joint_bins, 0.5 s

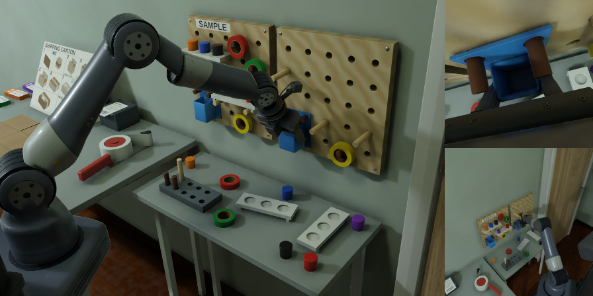R joints 54 53 63 22 34 142, 494 -523 202, 47 -30 -83, -52 -85 1, 56. Torso joints 501. Camera -618 -588 793, 85 20 -48, 19 -98 -8

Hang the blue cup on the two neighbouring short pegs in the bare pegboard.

128 129 127 128 129 130 164 128
